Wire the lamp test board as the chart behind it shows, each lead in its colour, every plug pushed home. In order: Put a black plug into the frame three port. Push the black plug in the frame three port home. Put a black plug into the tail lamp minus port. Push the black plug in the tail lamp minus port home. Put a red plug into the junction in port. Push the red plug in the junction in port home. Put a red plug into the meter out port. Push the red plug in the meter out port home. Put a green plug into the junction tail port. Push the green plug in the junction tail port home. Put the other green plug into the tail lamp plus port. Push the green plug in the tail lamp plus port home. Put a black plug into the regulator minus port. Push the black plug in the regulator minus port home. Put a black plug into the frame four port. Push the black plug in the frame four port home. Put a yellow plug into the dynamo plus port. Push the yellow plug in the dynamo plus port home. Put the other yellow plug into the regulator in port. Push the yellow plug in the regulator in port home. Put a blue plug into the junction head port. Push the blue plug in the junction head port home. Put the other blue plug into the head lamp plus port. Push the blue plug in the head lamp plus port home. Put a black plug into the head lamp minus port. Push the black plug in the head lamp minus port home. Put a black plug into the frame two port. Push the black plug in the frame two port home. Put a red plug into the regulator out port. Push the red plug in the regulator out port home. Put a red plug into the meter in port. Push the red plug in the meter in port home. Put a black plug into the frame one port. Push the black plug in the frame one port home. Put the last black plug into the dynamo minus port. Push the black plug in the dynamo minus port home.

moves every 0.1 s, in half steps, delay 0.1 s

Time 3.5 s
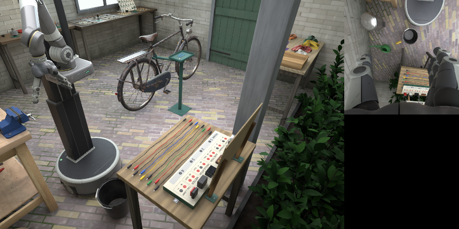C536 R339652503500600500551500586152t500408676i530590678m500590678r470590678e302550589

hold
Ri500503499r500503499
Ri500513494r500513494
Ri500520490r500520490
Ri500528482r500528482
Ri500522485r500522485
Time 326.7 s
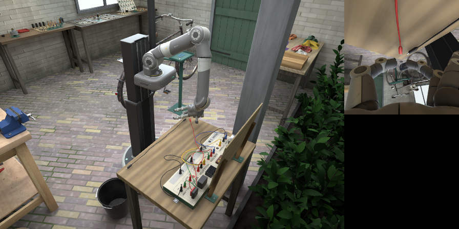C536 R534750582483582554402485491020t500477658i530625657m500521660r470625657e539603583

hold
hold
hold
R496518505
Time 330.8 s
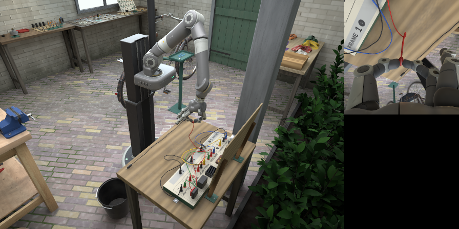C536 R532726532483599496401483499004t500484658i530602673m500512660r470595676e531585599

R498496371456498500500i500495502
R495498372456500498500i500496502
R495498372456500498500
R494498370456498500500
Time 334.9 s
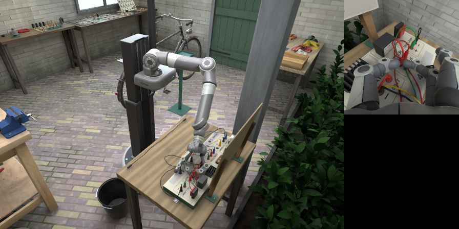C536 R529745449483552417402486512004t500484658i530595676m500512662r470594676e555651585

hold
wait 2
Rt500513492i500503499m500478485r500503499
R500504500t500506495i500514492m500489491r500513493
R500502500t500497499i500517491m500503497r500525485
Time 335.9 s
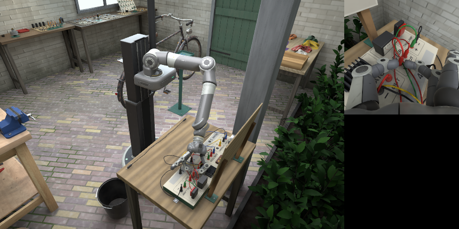C536 R529746449483559421402486511016t500479658i530621661m500519659r470619661e551641578

R500494494539498491500t500499500
R501494496539500491500t500501500
R502494494539500491500e427438428
R500496494540500492500
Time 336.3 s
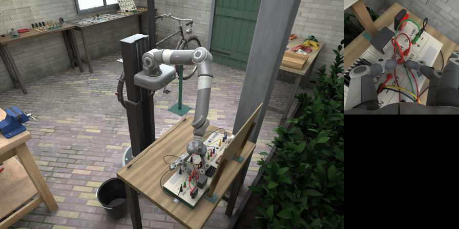C536 R529746449487579440401489507019t500477658i530623659m500520660r470624657e537623562

R498496493540500494500
R499498496540500494500
R502496494539500491500
R498498493539500491500
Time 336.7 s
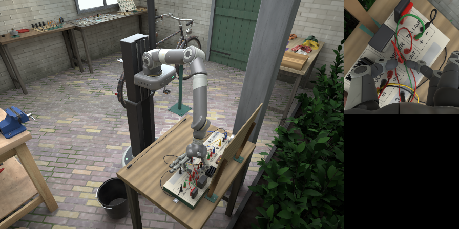C536 R530745448491593465400492505018t500478658i530623659m500520660r470625657e524622549

R497500495539500491500
R499502496537500491500
R499500496534500492500
R499502497523500495500
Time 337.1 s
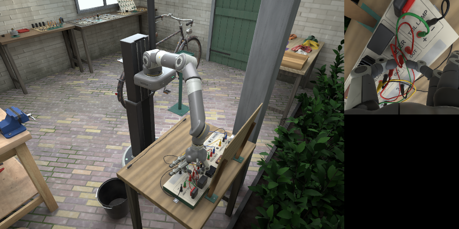C536 R529745448496600492400497503018t500478658i530623659m500520660r470625657e513632538

R499502497509500497500
R502500501
hold
hold
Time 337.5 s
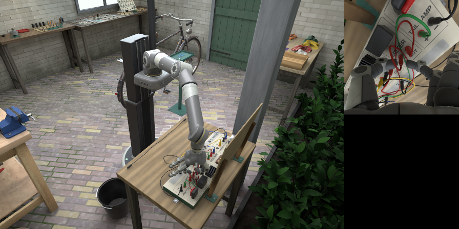C536 R529745448498600499400498503018t500478658i530623659m500520660r470625657e511635536

hold
Rt500504500m500497500
Rm500496500
Rt500504500
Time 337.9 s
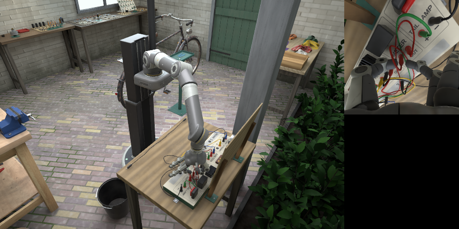C536 R529745448498600499400498503014t500481658i530623659m500518660r470625657e511635536

Rt500504500m500496500
Rm500496500
Rt500503500m500496500
Rt500502498i500502498m500495497r500499501
Rt500509494i500499501m500484490r500494505
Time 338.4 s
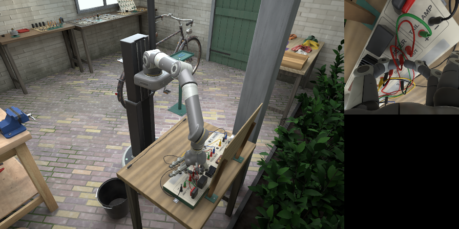C536 R529745448498600499400498503008t500483658i530623659m500514660r470625657e511635536

Rt500516489i500495504m500474481r500493506
Rt500518488i500492507m500472480r500492506
Rt500519488i500491507m500471480r500492506
Ri500492506r500492506
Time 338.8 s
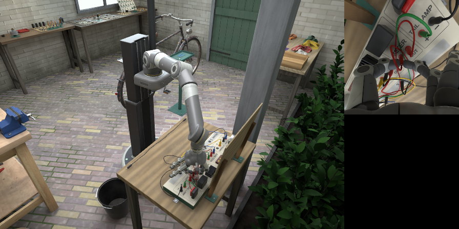C536 R529745448498600499400498503005t500484657i530617664m500513659r470617663e511635536

R500502500i500492505m500470479r500492505
R500506500t500519487i500494504r500492505
R499510502i500494504r500492505
R499516502i500493504r500492505
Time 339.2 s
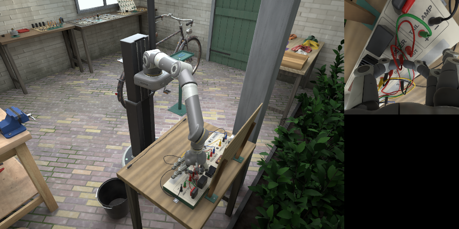C536 R529745448498600499400498503005t500485657i530608670m500513659r470608669e511636536

R499522502i500496503r500492505
R499526502r500492504
R499526504
R499526504502500501500i500503498
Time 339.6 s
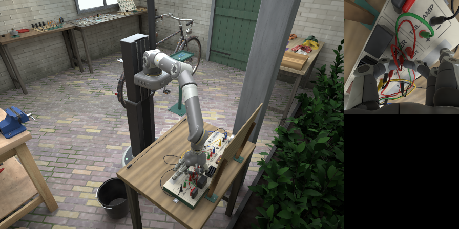C536 R529747448498600499400498503005t500485657i530604673m500513659r470599674e511637536

R499528504i500504497r500497501
hold
hold
R499522504502500501500t500517490i500506496m500472482r500503499
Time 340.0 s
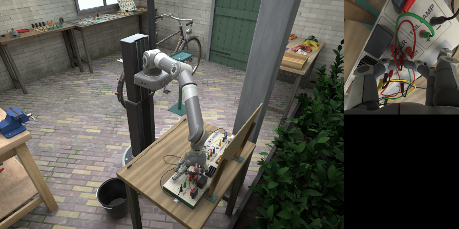C536 R529747448498600499400498503005t500485657i530603674m500514659r470594676e511637536

R499518502500500500500t500508495i500509494m500484491r500514493
R499510502t500497500i500515489m500500499r500521488
R501498503t500493501i500515489m500507501r500516490
R501478517t500493502m500508502r500516489
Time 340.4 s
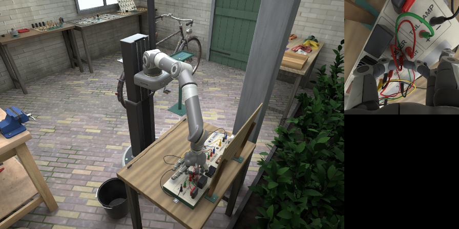C536 R529747448499600499400499503009t500482657i530611668m500515658r470612667e512636536

R500456532t500493501m500508502r500513490
R501430528t500497501m500503501
R501418521504504501500t500499500i500505496
R497418543510508501500i500505496m500499500e496430526
